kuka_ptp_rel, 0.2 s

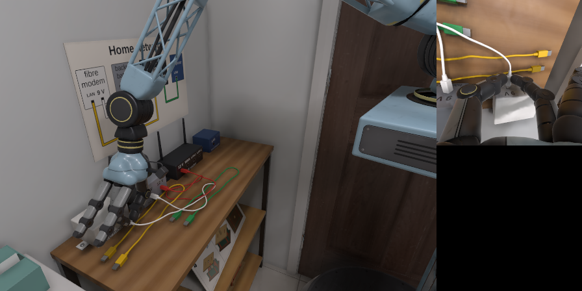R joints -33 55 11 94 9 26 -80, 577 530 48, -7 23 -97, -35 90 24, 4, tips 0 -15 175, 30 123 159, 0 12 177, -30 122 159. Torso joints 553. Camera 54 731 483, 63 -65 -43, -72 -69 -2

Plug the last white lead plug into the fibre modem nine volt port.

PTP_REL {A1 0.08, A2 0.33, A3 -0.03, A4 -0.71, A5 -0.10, A6 0.42, A7 -0.02}
GRIP(0.0)
